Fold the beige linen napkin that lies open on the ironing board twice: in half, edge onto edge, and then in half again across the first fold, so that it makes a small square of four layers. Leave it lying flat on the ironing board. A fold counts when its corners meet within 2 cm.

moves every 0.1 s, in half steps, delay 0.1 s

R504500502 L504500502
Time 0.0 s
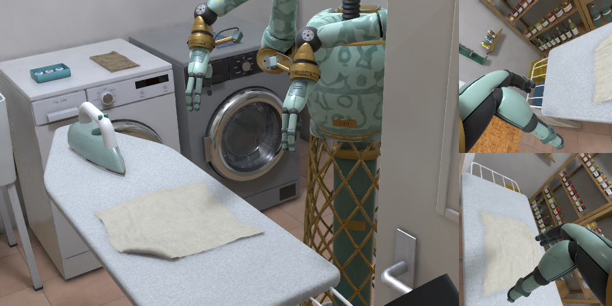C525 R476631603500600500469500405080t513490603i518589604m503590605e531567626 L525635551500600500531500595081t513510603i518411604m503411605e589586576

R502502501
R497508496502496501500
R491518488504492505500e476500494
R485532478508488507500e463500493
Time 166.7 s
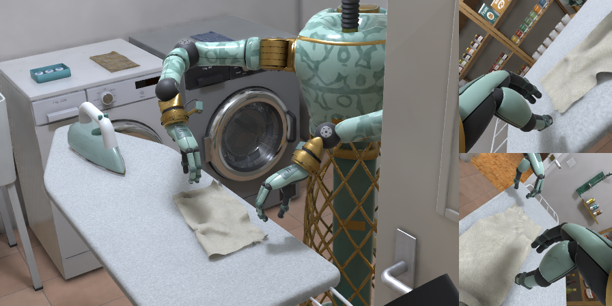C525 R468667579497600492539494408048t513509605i518570606m504570605e466619656 L513676544480597486585524547032t513483605i518438606m503438605e596626563

R558500440503496499500i500496500m500495500 L537480527497506505500
R561500435t500504500i500495500m500496500 L537480527499506506500e537504495
R561502435500498500500t500504500 L538482530499506506500
R560506437500496500500t500504499i500497499m500498499 L539482533497506505500
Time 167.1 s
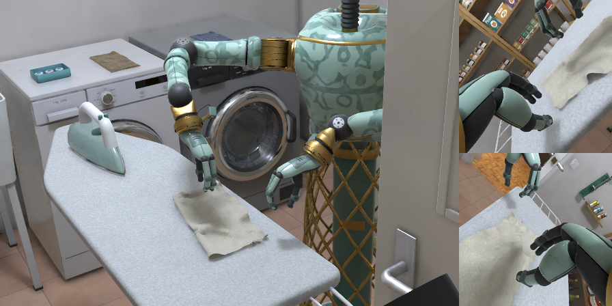C525 R478668566498600494541495409039t513513605i518565606m503564606e465614643 L519672549476596485586528543032t513483605i518438606m503438605e605626561

R559510439501496498500t500502500i500499500m500499500 L538482535496506507500
R560512440504496497500 L537482536498508508500
R559520441505496498500e533510418 L538486535499508506500
R557530442505498498500e540522419 L539488533499506506500
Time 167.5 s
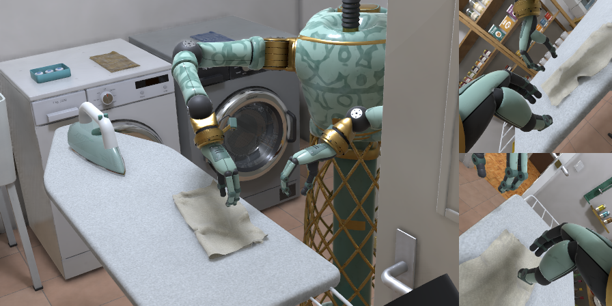C525 R491670552499600496543497410034t513516605i518562605m503562605e470611625 L527668556470594484586534538032t513483605i518438606m503438605e615626561

R550544450504498497500e540530431 L536490531498504508500
R540552460503498499500e539538441 L532490529499504506500
R525550475 L525492525498504504500
R514540487500500500500 L519496520498504504500
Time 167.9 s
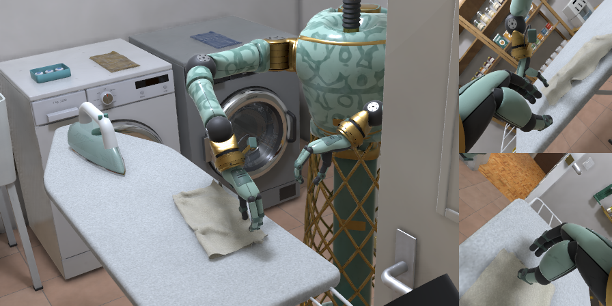C525 R501679540500600501545501411034t513516605i518562606m503562606e478617610 L535665562464592484585539534032t513483605i518438606m503438605e624627562

R506522497
L504500505
hold
L501500503
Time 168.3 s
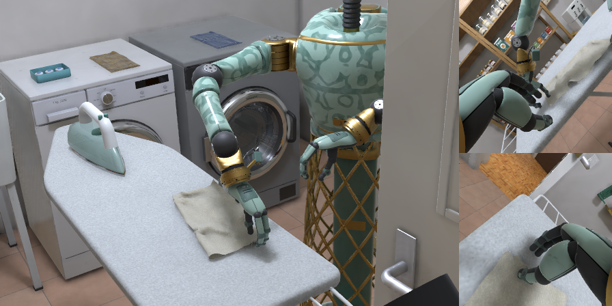C525 R503685538500600501545501411034t513516605i518562606m503562606e481620607 L537664564463591484585541533032t513483605i518438606m503438605e626628563

R503500504
hold
hold
R503498504 L501500503
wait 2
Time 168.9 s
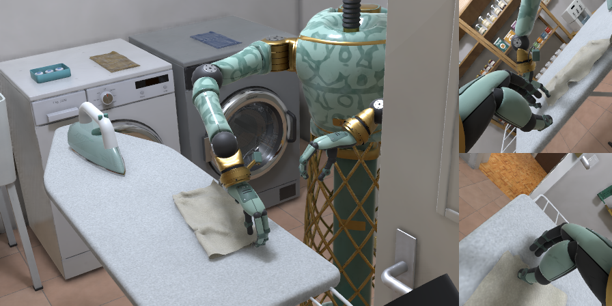C525 R503685538500600501545501411034t513516605i518562606m503562606e481620607 L537664564463591484585541533032t513483605i518438606m503438605e626628563

hold
R504504502
R504508502501500503500
R504508502
R503508504
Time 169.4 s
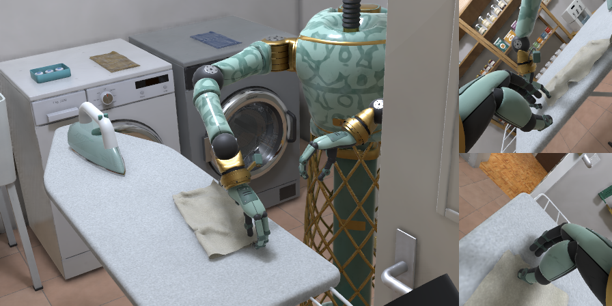C525 R503686537499600501545502411034t513516605i518562606m503562606e481621607 L537664564463591484585540533032t513483605i518438606m503438605e626628563

R504508505
R503506504
R503506504
R503504504
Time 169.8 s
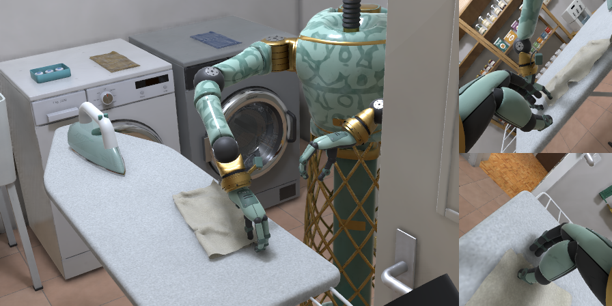C525 R503688537499600501545502411034t513516605i518562606m503562606e482622606 L537664564463591484585541533032t513483605i518438606m503438605e626628563

R503504506
hold
R503500504500500500500
Rt500501499
Ri501500499
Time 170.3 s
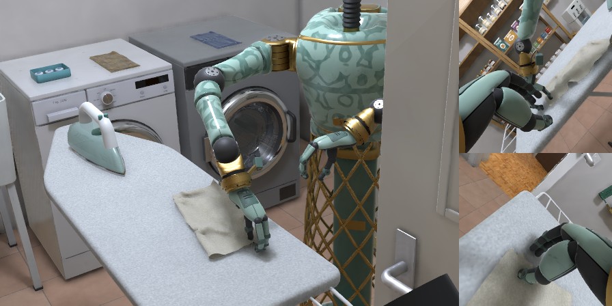C525 R503688537499600501545501411034t513516605i517562606m503562606e482622606 L537664564463591484585541533032t513483605i518438606m503438605e626628563

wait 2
Rt500499500
Ri499500501m500501500
hold
R503504504
hold
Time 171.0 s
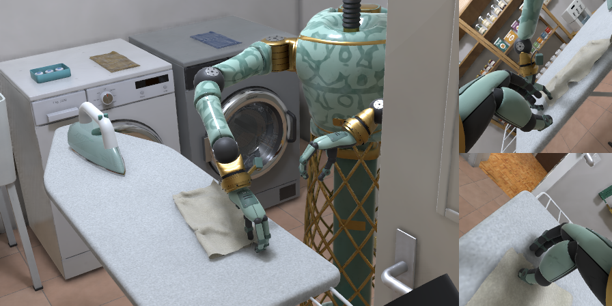C525 R503688537499600501545501411033t513516604i518562605m503562605e482622606 L537664564463591484585541533032t513483605i518438606m503438605e626628563

R502504505503500499500
R497506501
R494506499
R490506497
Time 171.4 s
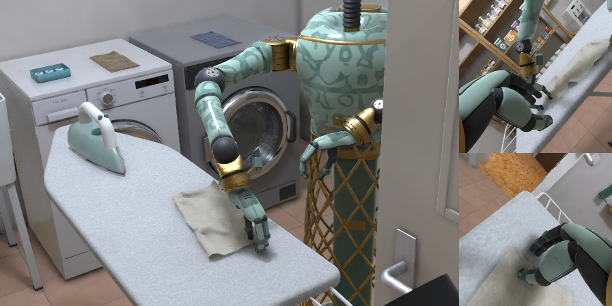C525 R503688537500600501545501411033t513516604i518562605m503563605e482623606 L537664564463591484585541533032t513483605i518438606m503438605e626628563

R489506496i500501500
R489506496m500499500
R489506496
R491506500
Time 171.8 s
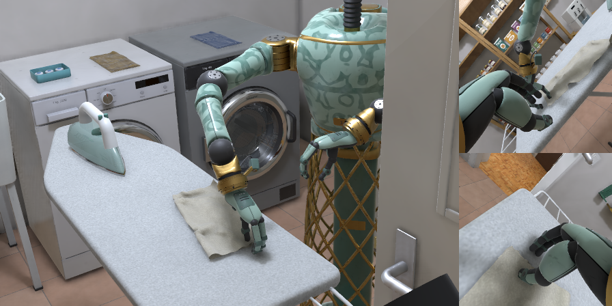C525 R501688536500600501545501411033t513516604i518561605m503562605e483625605 L537664564463591484585541533032t513483605i518438606m503438605e626628563

Rt500500501m500501500
hold
hold
Rt500503500i500497500m500497500
R497506505501500503500t499505500i500495500m500495500
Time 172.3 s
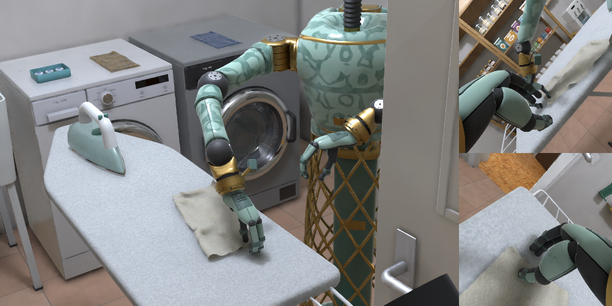C525 R500688535500600502545501411033t513517605i518562605m503562605e483625605 L537664564463591484585541533032t513483605i518438606m503438605e626628563

R497506510502500505500
R496506511503500504500t499505500i499494500m500495500
R495506513505500503500t500505500i499494500m500495500
R495506513t500505500i499493499m500495500
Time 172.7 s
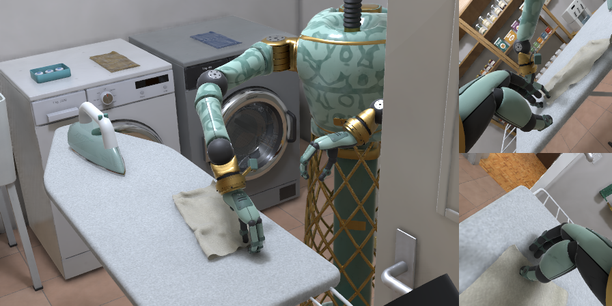C525 R500688535498600502545503411026t512521605i518562606m504557605e483624605 L537664564463591484585541533032t513483605i518438606m503438605e626628563

R495508513t500504500i500492499m500495500
R495506513t500505500i500492499m500495500
R496506511t500505500i500494500m500495500
R497506510t500505500i500495500m500495500
